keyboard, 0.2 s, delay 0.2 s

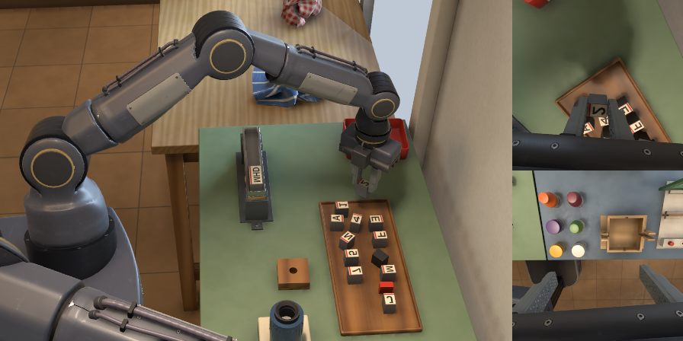R 35 785 297, 0 100 0, 14 0 -99, 110. L 220 1045 1051, 0 100 0, 81 0 -59, 26. Base. Camera 1912, 0 69 72, 100 0 0

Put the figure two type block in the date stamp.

L> a52 r17 w13 q10 x6
